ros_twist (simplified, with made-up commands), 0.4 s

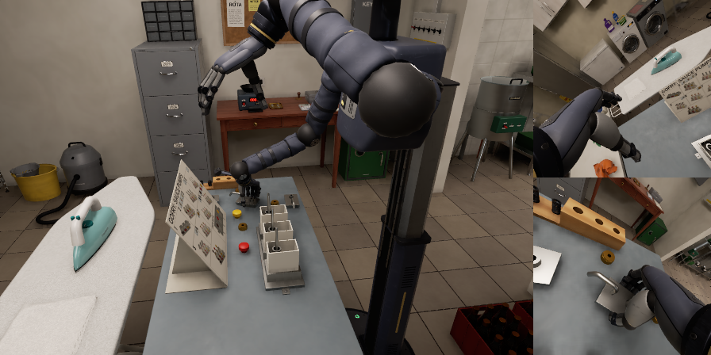R 410 -389 19, 0 0 -100, -38 -92 0, 53, tips 16 13 124, 21 80 125, 4 80 125, -13 80 122, -28 78 109. L 442 218 611, 0 0 -100, -100 0 0, 96, tips 15 12 123, 21 -106 124, 4 -106 125, -13 -107 122, -28 -104 102. Base. Camera 450 927 807, -9 -88 -46, -99 11 -2

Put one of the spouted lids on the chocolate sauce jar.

right_twist: {linear: {x: 0.002, y: 0.016, z: 0.057}, angular: {x: 0.00, y: 0.00, z: 0.19}}
right_gripper: {position: 0.038}
right_thumb: {thumb_x: 0.001, thumb_y: 0.006, thumb_z: 0.000}
right_index: {index_x: 0.001, index_y: -0.010, index_z: -0.003}
right_middle: {middle_x: 0.000, middle_y: -0.010, middle_z: -0.002}
right_ring: {ring_x: 0.000, ring_y: 0.000, ring_z: 0.000}
right_little: {little_x: 0.000, little_y: -0.006, little_z: 0.000}
left_twist: {linear: {x: 0.000, y: 0.000, z: 0.000}, angular: {x: 0.00, y: 0.00, z: 0.00}}
left_gripper: {position: 0.096}
left_thumb: {thumb_x: 0.000, thumb_y: 0.000, thumb_z: 0.000}
left_index: {index_x: 0.000, index_y: 0.000, index_z: 0.000}
left_middle: {middle_x: 0.000, middle_y: 0.000, middle_z: 0.000}
left_ring: {ring_x: 0.000, ring_y: 0.000, ring_z: 0.000}
left_little: {little_x: 0.000, little_y: 0.000, little_z: 0.000}
cmd_vel: {linear: {x: 0.000, y: 0.000}, angular: {z: 0.000}}
